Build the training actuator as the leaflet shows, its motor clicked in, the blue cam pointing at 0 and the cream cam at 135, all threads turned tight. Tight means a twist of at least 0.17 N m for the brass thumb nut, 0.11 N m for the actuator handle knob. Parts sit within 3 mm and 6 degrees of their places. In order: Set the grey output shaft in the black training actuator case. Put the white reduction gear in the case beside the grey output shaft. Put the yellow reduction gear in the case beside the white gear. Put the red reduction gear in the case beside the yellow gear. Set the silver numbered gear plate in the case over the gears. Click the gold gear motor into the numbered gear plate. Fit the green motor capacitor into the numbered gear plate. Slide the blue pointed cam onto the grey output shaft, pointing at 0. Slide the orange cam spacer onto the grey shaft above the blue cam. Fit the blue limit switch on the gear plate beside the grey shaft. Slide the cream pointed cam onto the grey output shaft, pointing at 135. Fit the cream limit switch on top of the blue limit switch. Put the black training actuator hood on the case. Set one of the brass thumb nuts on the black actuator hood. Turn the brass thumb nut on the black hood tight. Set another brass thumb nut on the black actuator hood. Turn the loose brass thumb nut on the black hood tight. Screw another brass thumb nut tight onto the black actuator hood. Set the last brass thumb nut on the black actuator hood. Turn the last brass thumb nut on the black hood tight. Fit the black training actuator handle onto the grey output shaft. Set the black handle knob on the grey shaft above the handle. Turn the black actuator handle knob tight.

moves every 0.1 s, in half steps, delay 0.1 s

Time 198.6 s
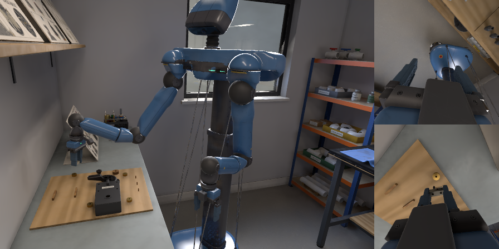C518 R362649537493600497517505598033e435620568 L526671472500600500426500568094e574632533

L500500500
hold
hold
hold
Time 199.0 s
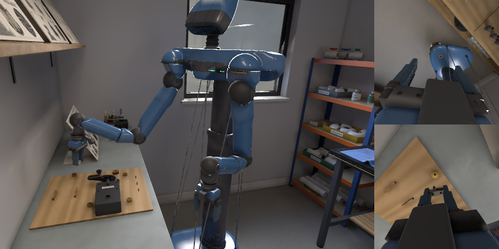C518 R362649536493600497517504598033e435620568 L526672472500600500426500568094e574632533

R501494502 L501494502
R500482500e500484500 L500482500e500484500
R500466500e500466500 L500466500e500466500
R500454500e500456500 L500454500e499458498
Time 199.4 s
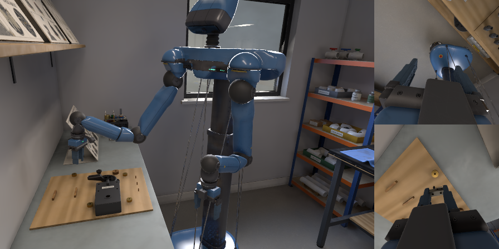C518 R362645536493600497517504598033e435616568 L526667472500600500426500568094e574628533

R500450500e497456499 L500450500e499460498
R500452500e497458499 L500454500e499460498
R500458500e500460500 L500458500e500460500
R500462500e501462502 L500460500e500460500
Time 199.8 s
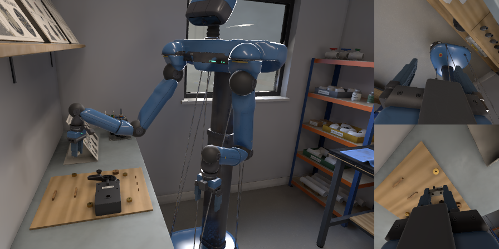C518 R362634536493600497517504598033e434606568 L526657472500600500426500568094e574619532

R500462500e501462502 L500460500e500460500
R501468502e503462501 L500468500e501460502
R501482502e505472502 L500482500e502466504
hold
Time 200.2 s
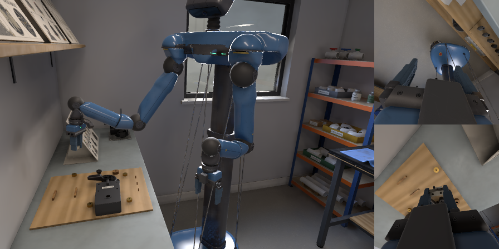C518 R362628537493600497517504598033e435598568 L526650472500600500426500568094e574611533

hold
hold
L500498500
hold
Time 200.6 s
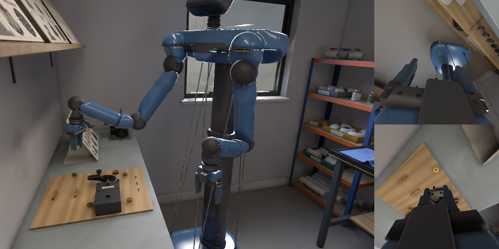C518 R362628537493600497517504598033e435598568 L526650472500600500426500568094e574611533

B498498494
B493493480
B488486462
B483481449
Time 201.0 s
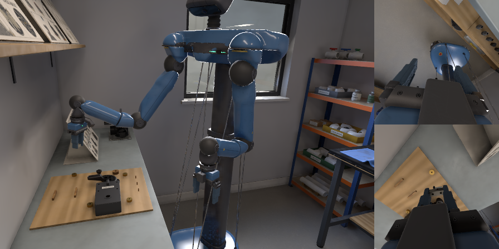C518 R361628550492600498523503597033e435598578 L521651475500600500431500572094e572611535

B481478442
B481478442
B484482450
B489488465
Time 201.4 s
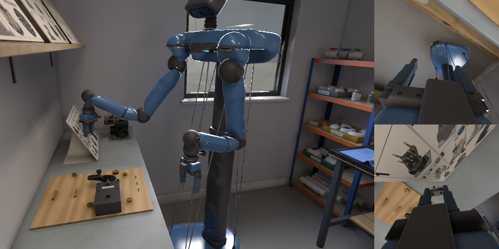C518 R359628595492600498539505592033e437598607 L504650494500600499444501583094e565611541

B495495484
hold
hold
hold
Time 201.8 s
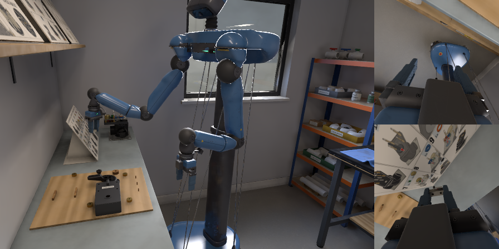C518 R360628599492600499541504591033e438598612 L502650495500600500446500584094e564611542

hold
hold
hold
hold
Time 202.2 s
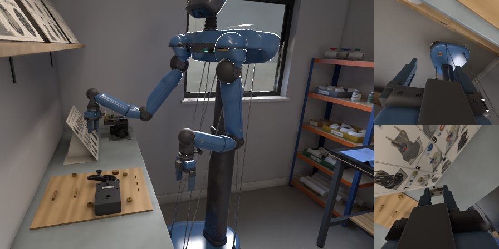C518 R360628600492600499542504591033e438598612 L502650495500600499446500584094e564611542

hold
hold
R501494536497526504500
R502488576496552509500
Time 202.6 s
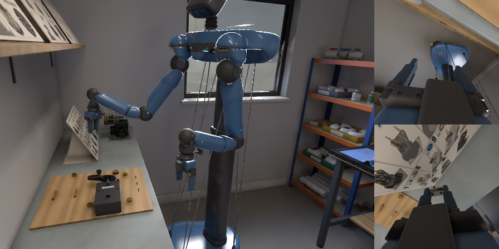C518 R360627603491600499549505587033e439599613 L502650495500600500446500584094e564611542

R504484593496560509500
R504484593496560509500
R503484591495560507500
R504486588495560507500
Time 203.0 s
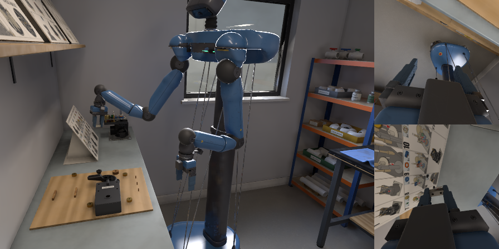C518 R361624623484599501582513556033e442601621 L502650495500600500446500584094e564611542

R504486586495560507500
R504486588496560505500
R505484590493560504500
R505484590493560504500
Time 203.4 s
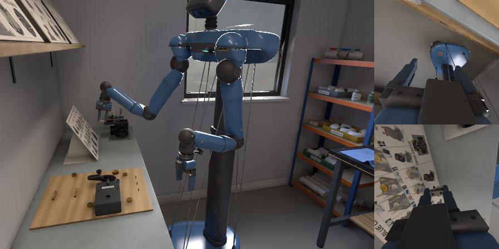C518 R362621643481598504598518512033e442601628 L502650495500600500446500584094e564611542

R505484590494560505500
R505484590493560504500
R505484588493560504500
R505486588492560502500
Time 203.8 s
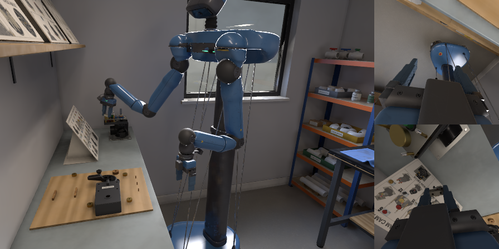C518 R363618663481598507592520466033e441598636 L502650495500600500446500584094e564611542

R506486589492560502500
R506484589491560500500
R504486586491560500500
R506488580492558497500
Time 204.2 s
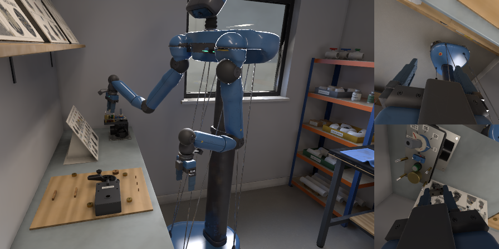C518 R364615683484598508566517427033e437593645 L502650495500600500446500584094e564611542

R508492571491556496500
R506498558491552496500
R506516546492538493500
R506534537492520489500
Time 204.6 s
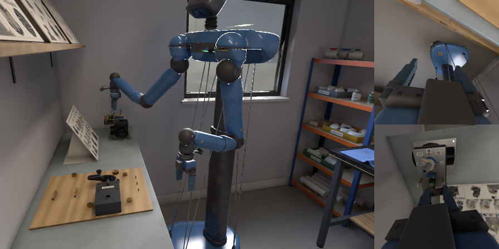C518 R365615696491599506535508407033e433587653 L502650495500600500446500584094e564611542

R504536525492508489500
R503530514494504492500
R503522505497502495500
R501516502498500496500
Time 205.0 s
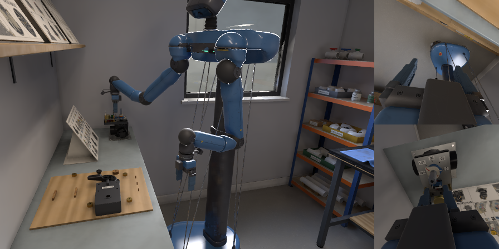C518 R366622700499600501531501405033e432584657 L502650495500600500446500584094e564611542

R500510500
R502506499499500498500
hold
hold
